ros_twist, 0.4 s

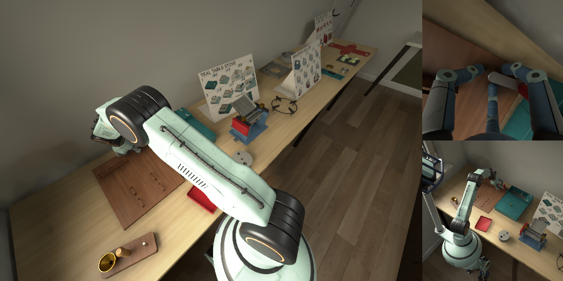R 663 126 32, 33 -19 -93, -3 -98 19, 35, tips 0 -25 146, 22 13 146, -22 13 146. Base. Camera 24 158 700, 46 -43 -77, -69 -73 0

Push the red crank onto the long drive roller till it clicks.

twist: {linear: {x: 0.000, y: 0.001, z: -0.001}, angular: {x: 0.00, y: 0.00, z: 0.00}}
gripper: {position: 0.002}
thumb: {thumb_x: 0.000, thumb_y: 0.030, thumb_z: -0.001}
index: {index_x: -0.026, index_y: -0.014, index_z: -0.002}
middle: {middle_x: 0.025, middle_y: -0.014, middle_z: -0.002}
cmd_vel: {linear: {x: 0.000, y: 0.000}, angular: {z: 0.000}}
